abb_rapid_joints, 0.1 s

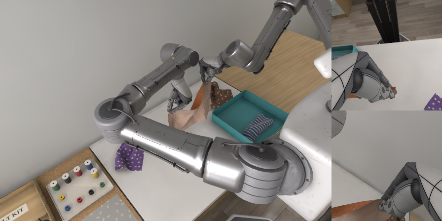R joints 111 55 -116 139 41 -70 123, 568 -89 1123, 14 0 -99, 99 0 14, 0, tips 16 39 135, 18 53 135, 7 49 67, -11 46 60. L joints 79 44 -64 112 104 -100 -62, 545 116 1086, 29 37 -88, 80 41 44, 0, tips 17 -42 136, 19 -55 136, 7 -49 68, -11 -46 60. Torso joints 797. Base. Camera -22 549 1783, 58 -41 -70, -62 -79 -5
T_ROB_R: MoveAbsJ [111.1,55.1,-115.8,138.9,40.7,-69.7,123.0], vmax, fine, tool0;
T_ROB_R: g_MoveTo 0.0;
T_ROB_R: Set_thumb [16.5,38.6,135.2];
T_ROB_R: Set_index [18.3,53.1,134.9];
T_ROB_R: Set_middle [7.0,48.6,67.4];
T_ROB_R: Set_ring [-10.9,46.4,60.2];
T_ROB_L: MoveAbsJ [78.9,43.7,-63.9,112.0,104.3,-100.1,-61.5], vmax, fine, tool0;
T_ROB_L: g_MoveTo 0.0;
T_ROB_L: Set_thumb [17.0,-42.2,135.9];
T_ROB_L: Set_index [18.6,-55.1,135.6];
T_ROB_L: Set_middle [6.8,-48.6,67.6];
T_ROB_L: Set_ring [-10.7,-46.3,60.1];
Set_torso [797.0];
Set_base [0.0,0.0,0.0];

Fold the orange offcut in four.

T_ROB_R: MoveAbsJ [111.0,55.1,-116.0,139.2,40.3,-69.9,123.4], vmax, fine, tool0;
T_ROB_R: Set_thumb [18.5,59.4,128.1];
T_ROB_R: Set_index [22.2,34.1,126.2];
T_ROB_R: Set_middle [7.1,47.8,68.0];
T_ROB_R: Set_ring [-10.9,45.6,60.8];
T_ROB_L: MoveAbsJ [82.6,44.5,-67.3,112.4,105.7,-100.2,-68.9], vmax, fine, tool0;
T_ROB_L: Set_thumb [20.0,-66.3,127.0];
T_ROB_L: Set_index [21.5,-34.9,127.0];
T_ROB_L: Set_middle [6.8,-48.0,67.9];
T_ROB_L: Set_ring [-10.6,-45.5,60.7];
Set_base [0.2,0.0,0.0];
